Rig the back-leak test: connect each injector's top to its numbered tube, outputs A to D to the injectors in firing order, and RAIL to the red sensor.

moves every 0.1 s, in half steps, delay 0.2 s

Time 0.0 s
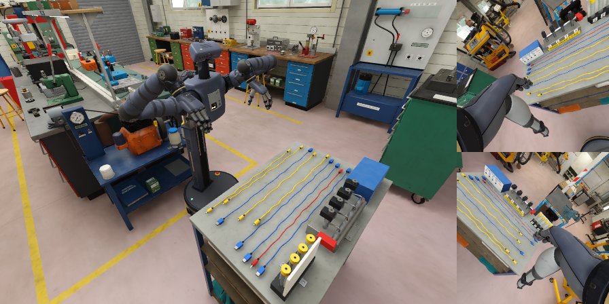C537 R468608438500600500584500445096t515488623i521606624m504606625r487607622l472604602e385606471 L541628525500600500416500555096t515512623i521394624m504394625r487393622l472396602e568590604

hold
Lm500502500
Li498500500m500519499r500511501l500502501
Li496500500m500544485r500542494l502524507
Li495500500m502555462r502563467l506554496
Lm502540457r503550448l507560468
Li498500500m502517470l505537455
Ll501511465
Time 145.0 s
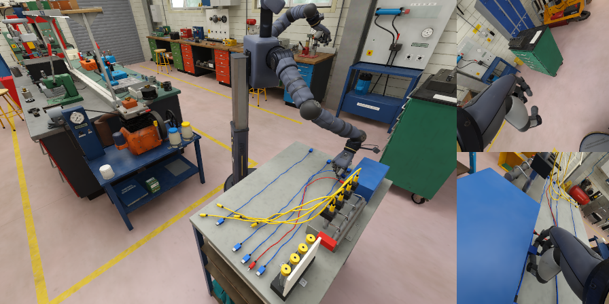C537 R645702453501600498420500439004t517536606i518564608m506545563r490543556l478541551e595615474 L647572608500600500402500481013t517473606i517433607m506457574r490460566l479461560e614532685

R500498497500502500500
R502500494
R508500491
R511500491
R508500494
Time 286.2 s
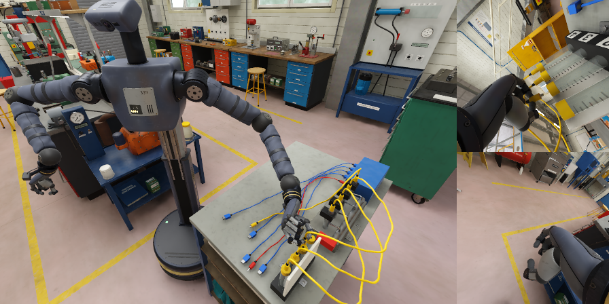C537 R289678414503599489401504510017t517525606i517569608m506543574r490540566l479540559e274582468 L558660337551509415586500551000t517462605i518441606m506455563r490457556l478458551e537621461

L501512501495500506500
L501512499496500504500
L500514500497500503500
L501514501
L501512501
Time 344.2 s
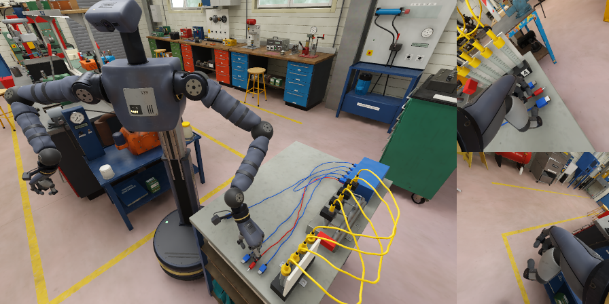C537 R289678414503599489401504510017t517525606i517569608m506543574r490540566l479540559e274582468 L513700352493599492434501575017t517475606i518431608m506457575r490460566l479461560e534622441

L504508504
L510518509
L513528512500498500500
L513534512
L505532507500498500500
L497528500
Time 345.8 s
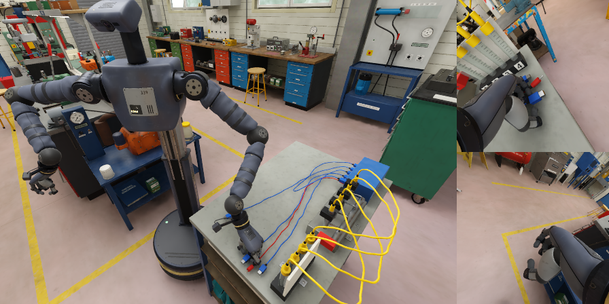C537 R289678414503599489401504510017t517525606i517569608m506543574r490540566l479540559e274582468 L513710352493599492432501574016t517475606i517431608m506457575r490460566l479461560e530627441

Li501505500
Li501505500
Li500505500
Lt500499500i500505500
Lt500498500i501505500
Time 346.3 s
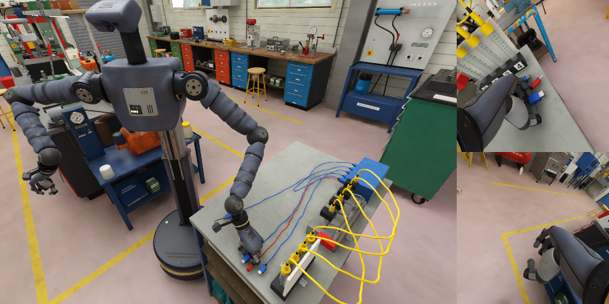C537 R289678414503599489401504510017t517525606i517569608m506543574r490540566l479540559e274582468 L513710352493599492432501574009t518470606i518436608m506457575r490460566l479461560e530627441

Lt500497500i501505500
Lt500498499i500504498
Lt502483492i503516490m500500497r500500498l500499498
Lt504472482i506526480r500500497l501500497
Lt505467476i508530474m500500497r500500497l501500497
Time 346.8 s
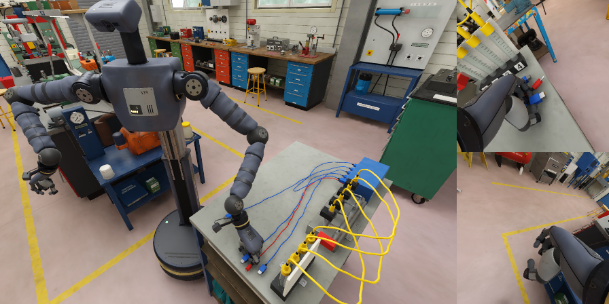C537 R289678414503599489401504510017t517525606i517569608m506543574r490540566l479540559e274582468 L513710351493599492433501574006t517469606i518440608m506457574r490460566l479461560e530628441

Lm500500497r500500497l501499497
Lm500500497r500500497l501500497
Lt504469475m500500497r500500497l500500498
Lt504469475m500500497r500500497l500500498
hold
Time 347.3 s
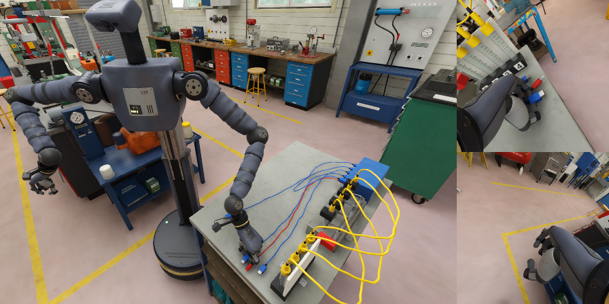C537 R289678414503599489401504510017t517525606i517569608m506543574r490540566l479540559e274582468 L513710352493599492433501574004t519466606i518438608m506457569r490460561l479460555e530628441

Lm500500497r500499497l500499498
L501498501501498501500
L501490501i508533473m500500497e508490497
L506474502501494501500i508533474m500499498r499499499l500499499e514482496
L510458506501490499500t503474480i507531478m500499498r499499498l500499498
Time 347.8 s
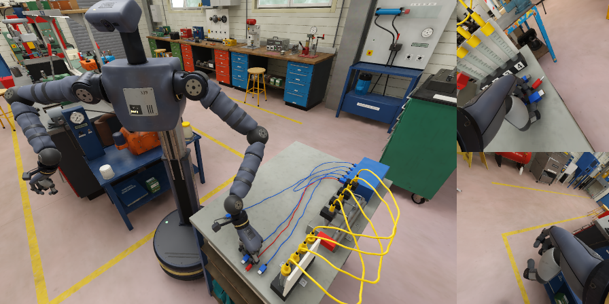C537 R289678414503599489401504510017t517525606i517569608m506543574r490540566l479540559e274582468 L513709352493599492432501573003t519465606i518437608m506457565r491459557l479460552e530627441

L522450517504486498500t502477483i506528481m500499497r500499497
L537446530507484498500t501481487i505524485l500499498
L557448545511480496500t501485490i504521489m500499498r500499499
L573452554514478496500t501482488i504522487m500499500r499498500l500499500
L580454560515478498500t502478485i505524484l500500501
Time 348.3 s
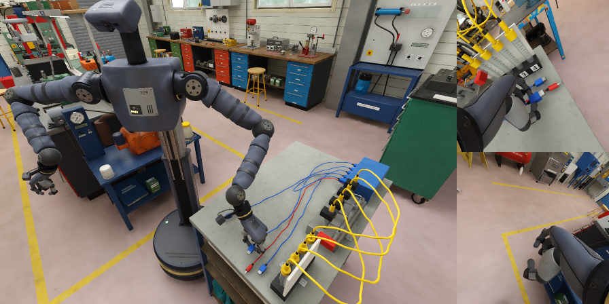C537 R289678414503599489401504510017t517525606i517569608m506543574r490540566l479540559e274582468 L521696358496600496422499563005t519466607i518438609m506455561r490458554l478458549e538617444

L582454562515478498500t503474482i506526481m500500502r500499501
L582452562517476496500t502476484i505524483m500500501
L582452562517476496500t501480487i504521486
L583458563512472495500t501477485i505523484
L583462566510468495500t501479487i504521486
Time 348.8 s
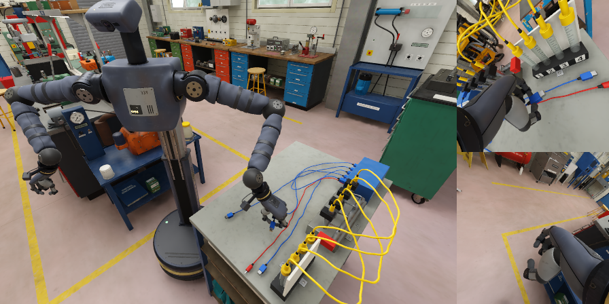C537 R289678414503599489401504510017t517525606i517569608m506543574r490540566l479540559e274582468 L541684374498600508412494546005t519467607i518439609m506455562r490456555l478458550e546601449

L584470568503460497500t501482489i504519488
L585476570496454496500t502479486i504522485
L587482574491448495500t502481488i504520487
L588486575488444492500t501483490i504518489
L588488575485442492500
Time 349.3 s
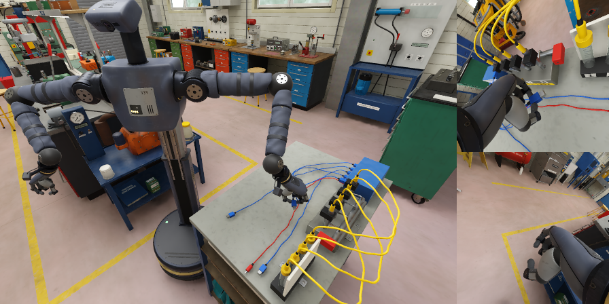C537 R289678414503599489401504510017t517525606i517569608m506543574r490540566l479540559e274582468 L564676392498600510401497512005t519467607i518439609m506455562r490456555l478458550e551575449

L587490574485440492500
L585492570487442494500t501480488i504520487
L582494562488444495500t502479487i505521486
L573502541491452495500t501481489i504519488
L564512519494460495500t500483490i503517489
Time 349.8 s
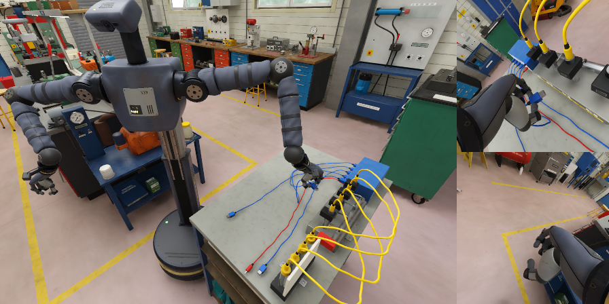C537 R289678414503599489401504510017t517525606i517569608m506543574r490540566l479540559e274582468 L588673411502600496409500459005t519467607i518439609m506455562r490456555l478458550e549562448

L548518497497470497500t501482489i504518489
L534518482499480499500t501483490
L522512482t501482490
L511504488t501483490
L505500494501500499500
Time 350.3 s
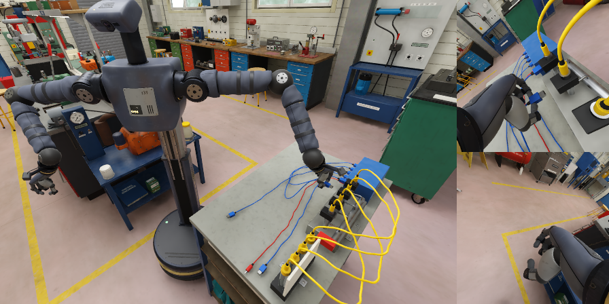C537 R289678414503599489401504510017t517525606i517569608m506543574r490540566l479540559e274582468 L603677412506600493425500433006t519467607i518439609m506455562r490456555l478458550e551575450

Lm500500501
hold
hold
hold
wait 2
L503498497499498499500
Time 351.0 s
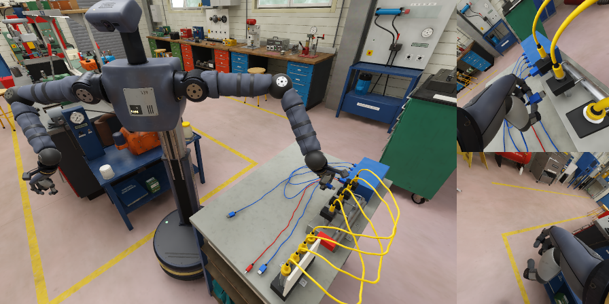C537 R289678414503599489401504510017t517525606i517569608m506543574r490540566l479540559e274582468 L603677411507600493425500433006t519467607i518439609m506455563r490456555l478458550e551577450

L507496493
L509496490
L511498488499498501500
L511500488
L509500490500500500500
L508500491
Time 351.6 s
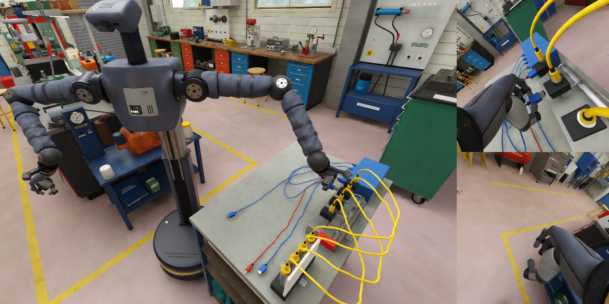C537 R289678414503599489401504510017t517525606i517569608m506543574r490540566l479540559e274582468 L605676409507599492427500432006t519467607i518439609m506455563r490456555l478458550e550580450

L505500491
Lt502481489i504519488
Lt502478486i505522485
Lt503475483i506525482
Lt504472480i507527479
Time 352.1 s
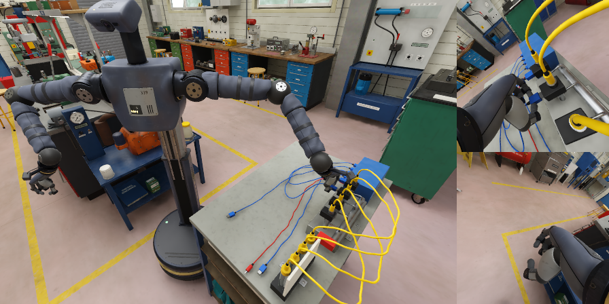C537 R289678414503599489401504510017t517525606i517569608m506543574r490540566l479540559e274582468 L607677407507599493427500432006t518467607i518439609m506455563r490456555l478458550e550583450

Lt504471479i507528477m499505505
Lm499504507
Lm500504508
Lm500503508
Lm500504507
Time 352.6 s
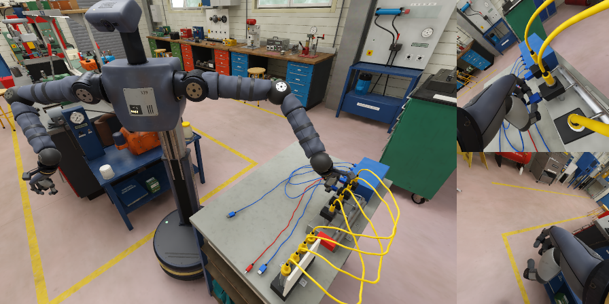C537 R289678414503599489401504510017t517525606i517569608m506543574r490540566l479540559e274582468 L607676407507599492426500432003t519467607i518439609m505459567r490456555l478458550e550583450

Lm500504507
Lm500503507
hold
hold
hold
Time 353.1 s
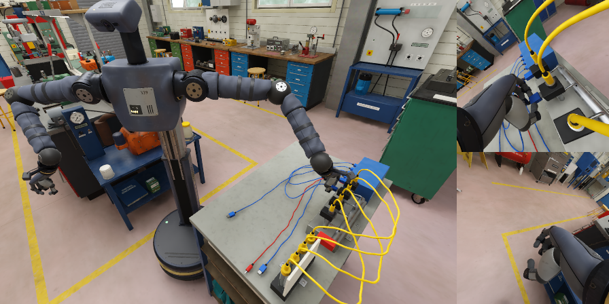C537 R289678414503599489401504510017t517525606i517569608m506543574r490540566l479540559e274582468 L607676407507599492426500432000t519467607i518439609m506465580r490456555l478458550e550583450

L504500498500490500500
L507500495500482500500
L508498491499484499500
L511498488
L511498488
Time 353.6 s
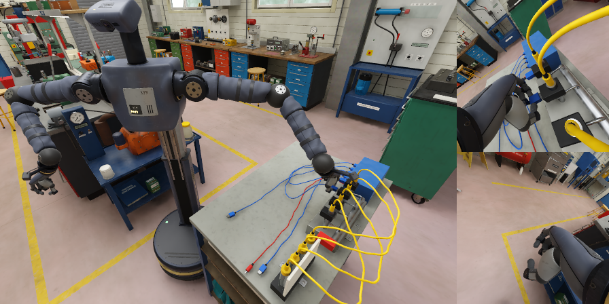C537 R289678414503599489401504510017t517525606i517569608m506543574r490540566l479540559e274582468 L607677406508599493433500426000t517467607i518438609m506465582r490456555l478458550e550587449

hold
hold
Lm500502508
Lm500499510
Lm500496513
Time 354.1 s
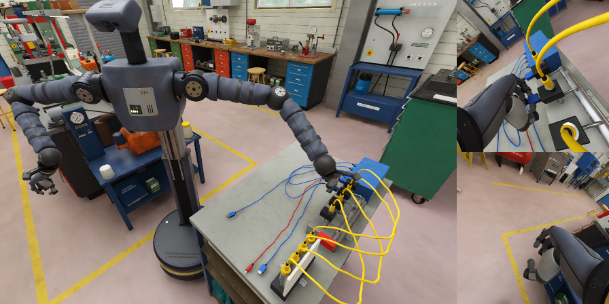C537 R289678414503599489401504510017t517525606i517569608m506543574r490540566l479540559e274582468 L608677406508599493434500425000t516465606i518439608m506465581r490456555l478458550e549589449

Lm500491516
Lm499488518
Lm499487518
Lm499487518
Lm499486518
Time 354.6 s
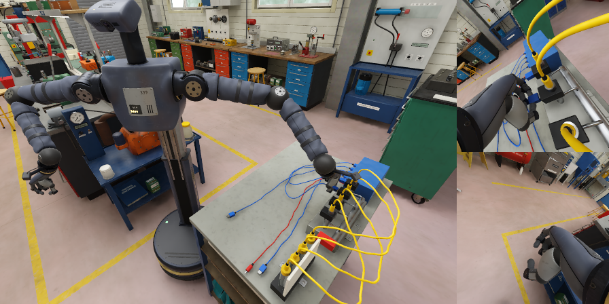C537 R289678414503599489401504510017t517525606i517569608m506543574r490540566l479540559e274582468 L608676406508599493434500425000t516464607i518438609m506467587r490456555l478458550e549589449

hold
hold
hold
L509498490
L512498484
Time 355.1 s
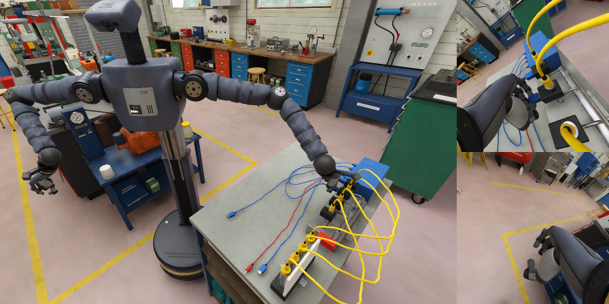C537 R289678414503599489401504510017t517525606i517569608m506543574r490540566l479540559e274582468 L608676406508599493434500425000t516463607i518437610m510466590r490456555l478458550e549589449

L516496479
L518496476
R505498494
L515498484m496500502
Lm496501503
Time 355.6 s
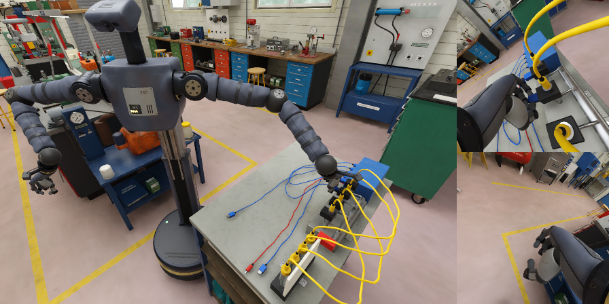C537 R288678415503599489401504510017t517525606i517569608m506543574r490540566l479540559e274582468 L608676405508599493434500425000t516462606i517436611m509465591r490456555l478458550e549591448

Lm496501506
Lm496500508
L516498482m497498509
Lm499496511
L508498491500500500500m502494512
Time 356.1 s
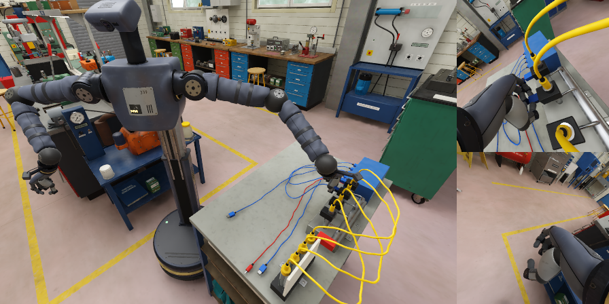C537 R288678415503599488401504510017t517525606i517569608m506543574r490540566l479540559e274583468 L608676405508599493434500425000t516464606i518437611m503468590r490456555l478458550e549591448

L500498500
L496498502501498499500
hold
hold
L497498500
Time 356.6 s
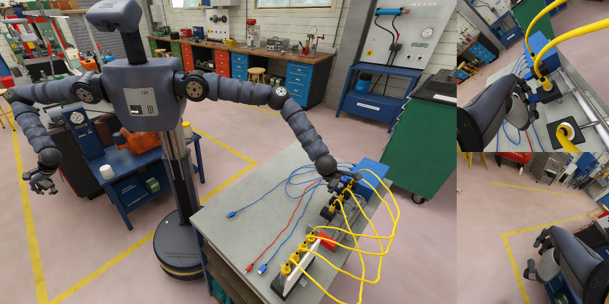C537 R289678414503599489401504510017t517525606i517569608m506543574r490540566l479540559e274583468 L608676405508599492434500425000t517463606i518437611m504469591r490456555l478458550e549588449

Lt504480485i505525482m501497501
Lt501492496i501510496m501498501
R499500499 Lt500501500i500499500m500499501
L497498500500500500500t500502500i500498500
Lt500503499i500497499
R499500501 L497500500t500504499i500496499
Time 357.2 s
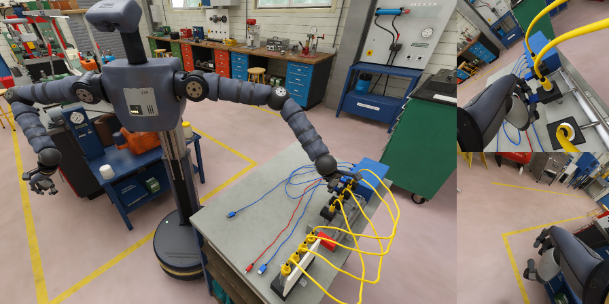C537 R289678414503599489401504510017t517525606i517569608m506543574r490540566l479540559e274583468 L608676405508599493434500425000t517465607i518436611m504468590r490456555l478458550e549588449

L499500499t500509500i499493498m501497495r500502504l501502503
Lt500508500i499496498m501492486l501503504
Li499499498m502492489r500502507l500501504
Li500502499m501493492r500501504l500501502
Lm501497498r500500504l500500502
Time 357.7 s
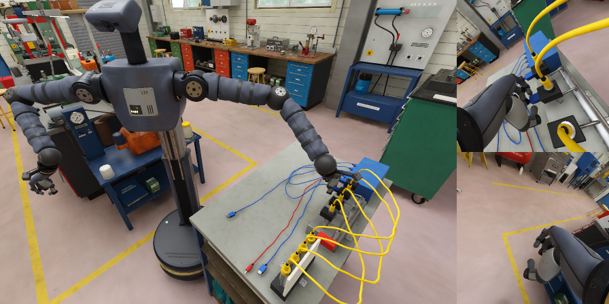C537 R289678414503599489401504510017t517525606i517569608m506543574r490540566l479540559e274582468 L608676405508599493434500425014t517474606i517429609m505463580r490458559l478460554e549588449

L497492503500502500500m500498497r500500502
L496484504500504500500m500498498r500500502l501500502
L491474508500508500500r500500502
L478470510500516500500l500500502
L458476508500526500500r500501501l500500502
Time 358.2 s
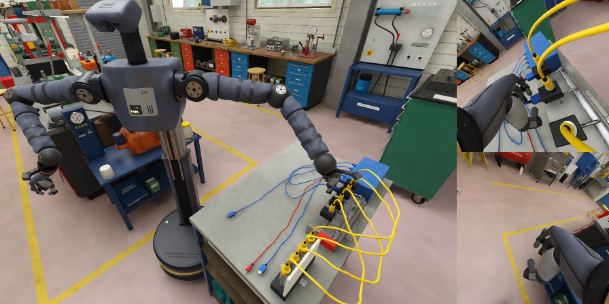C537 R289678414503599489401504510017t517525606i517569608m506543574r490540566l479540559e274582468 L607674405508599493433500426016t517475606i517431608m506457575r490459564l478460556e550585449

L437486505500534500500
L414502501501542501500
L399516496501550501500l500500501
L391526494500554500500
L389528496499554501500
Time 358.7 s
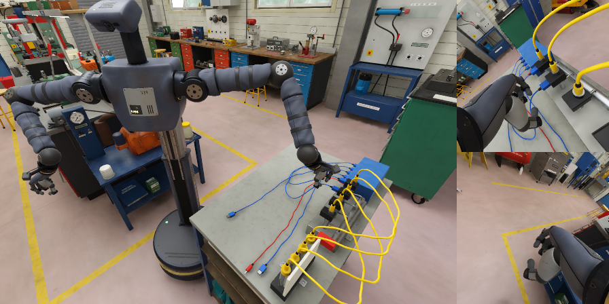C537 R289678414503599489401504510017t517525606i517569608m506543574r490540566l479540559e274582468 L591670407506599491413500450017t517475606i517431608m506456574r490460566l478461559e549561448

R501500501 L389526493500554503500
L389526493500556500500
L389526493500556500500
L389526493499556501500
L390526491499556501500
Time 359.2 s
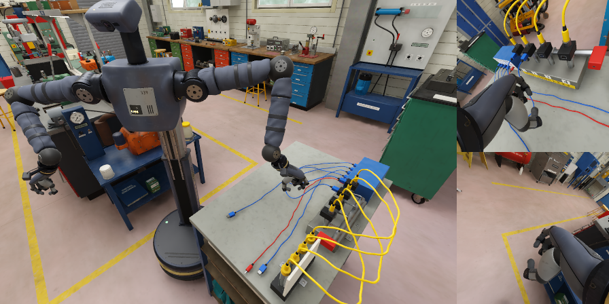C537 R289678414503599489401504510017t517525606i517569608m506543574r490540566l479540559e274583468 L560678405501599489400501500017t517475606i517431608m506456574r490460566l478461560e549562448

L389526493500554500500
L391526494500554500500
L390526491500556500500
L390526491500556500500
L392528493499554501500
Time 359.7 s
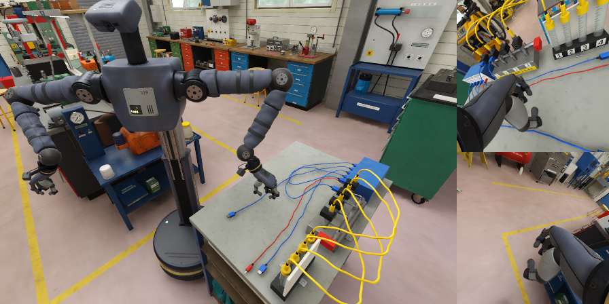C537 R289678414503599489401504510017t517525606i517569608m506543574r490540566l479540559e274582468 L533684404496599491411500545017t517475606i517431608m506456574r490460566l478461560e551573450

L403532495499550501500
L416536495500546500500
L440542495500536500500
L464542498499526501500
L484534500499518501500
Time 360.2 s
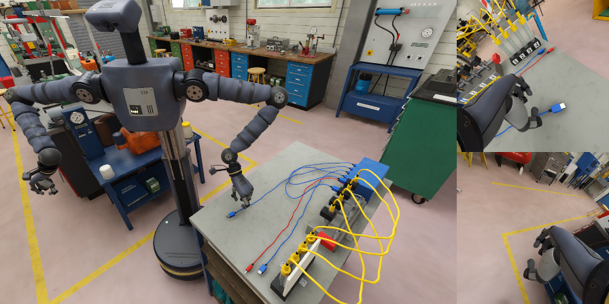C537 R289678414503599489401504510017t517525606i517569608m506543574r490540566l479540559e274582468 L504693402492599494445500584017t517475606i517431608m506456574r490460566l478461560e548595455

L496524499
L500514500500502500500
hold
hold
hold
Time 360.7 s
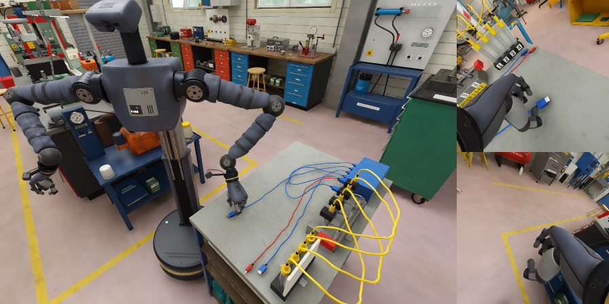C537 R289678414503599489401504510017t517525606i517569608m506543574r490540566l479540559e274582468 L501700402491599495454501589017t517475606i517431608m506456574r490460566l478461560e547600456

L503512500500496500500
L503526500500490500500
L501534501500490500500
L500536500500492500500
L499532501
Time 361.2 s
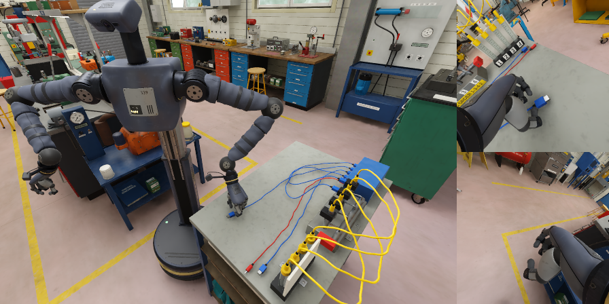C537 R289678414503599489401504510017t517525606i517569608m506543574r490540566l479540559e274582468 L501704402491599494450501587017t517475606i517431608m506456574r490460566l478461560e546603457

L500524500
L500512500
L500504500
hold
hold
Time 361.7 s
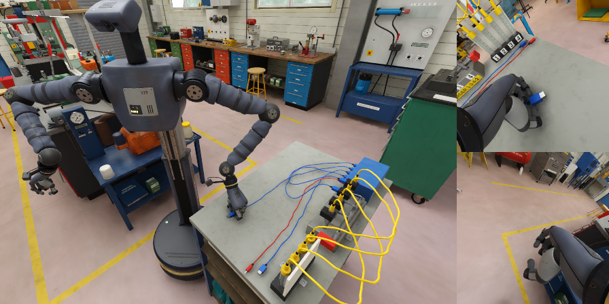C537 R289678414503599489401504510017t517525606i517569608m506543574r490540566l479540559e274582468 L501710402491599494448501586017t517475606i517431608m506456574r490460566l478461560e544609458

Lt501495500i501505500
hold
Li501505500
Li500505500
hold
Lt500498501i500505501
Lt500497501i500505501
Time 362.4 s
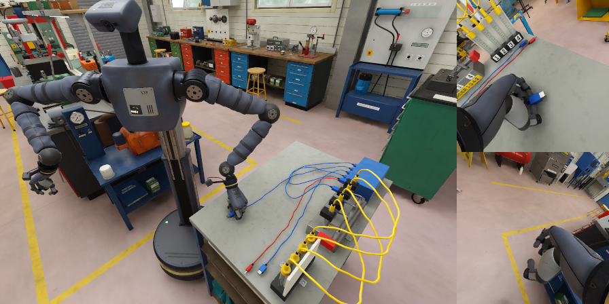C537 R289678414503599489401504510017t517525606i517569608m506543574r490540566l479540559e274583468 L501710402491599494448501586009t517471606i518437607m506456574r490460566l478461560e544609458

Lt500496499i501505498m500500499
Lt502482491i504516489m500500497r500499498l501500498
Lt504471481i506525479m500500497r500500497
Lt505468477i508528475m500500497r500500497l501500497
Lt505467476i508530474m500500497r500500497
Lm500500497r500500497l500500498
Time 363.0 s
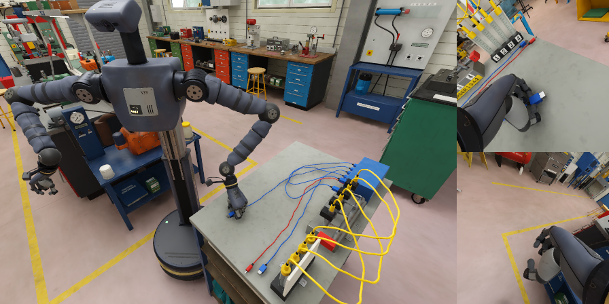C537 R289678414503599489401504510017t517525606i517569608m506543574r490540566l479540559e274582468 L501710402491599494448501586006t518469606i518440608m506456572r490460564l479461558e544609458

Li508531473m500500497r500500497l500500498
Li508532473m500500497r500500497l500500498
L501498499
L501490499500498500500m500500497r500499497l500499498
L504476498500494500500
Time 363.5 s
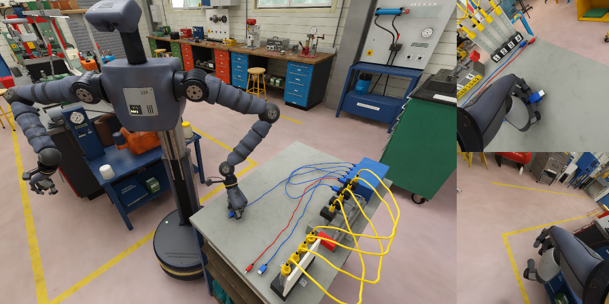C537 R289678414503599489401504510017t517525606i517569608m506543574r490540566l479540559e274583468 L501710402491599494448501586004t519466607i518438608m506456566r491460559l479460554e544609458

L507460501501488501500
L521450500501478501500i508533472m500499498r499499499l500499498
L544446496504468501500
L568448493507458504500
L589452490509448505500r500498499
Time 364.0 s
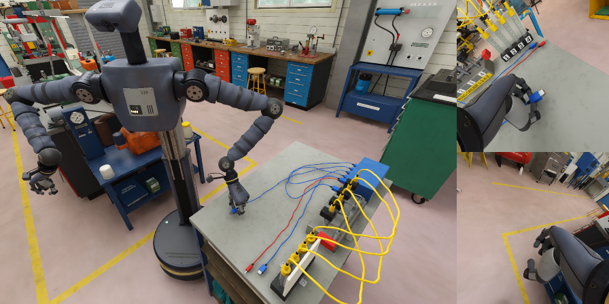C537 R289678414503599489401504510017t517525606i517569608m506543574r490540566l479540559e274582468 L506699402492599494435499576004t519466607i518437608m506455563r490459557l478459551e547600456

L601454491510442504500
L606454489510440504500
L606454492509440502500
L605458499507442501500
L605462505504442498500
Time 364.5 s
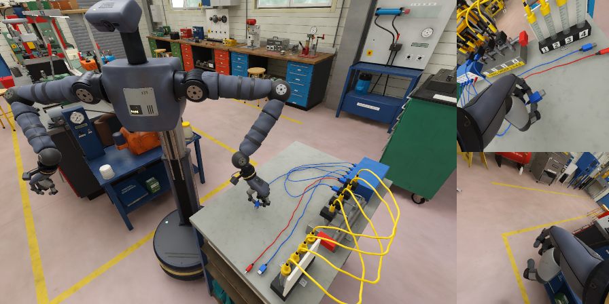C537 R289678414503599489401504510017t517525606i517569608m506543574r490540566l479540559e274582468 L533686399490599497406491532004t519466607i518437608m506455563r490457556l478459551e551579451

L607466512501442496500
L607470517498444493500
L608472520498446490500
L608474520498446490500
L605476518499446492500
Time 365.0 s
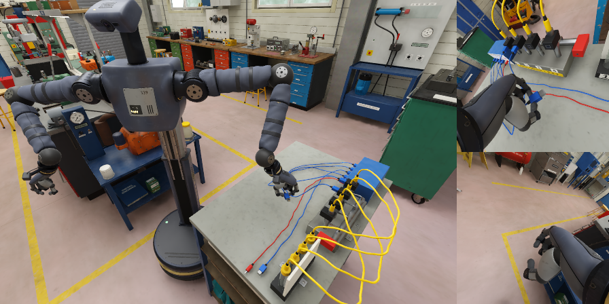C537 R289678414503599489401504510017t517525606i517569608m506543574r490540566l479540559e274582468 L562677402497600493402495480004t519466607i518437608m506455563r490457556l478459551e550566449

L595484507498448493500
L580498494498454493500
L561512485500462494500
L542516476500472497500
L528514477500484500500
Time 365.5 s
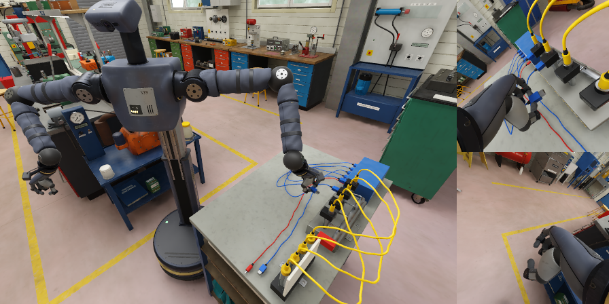C537 R289678414503599489401504510017t517525606i517569608m506543574r490540566l479540559e274582468 L586675402506600492421500439004t519465607i518437608m506455563r490457556l478459551e551574450

L515508484500494500500
L507502493
hold
L501498499
hold
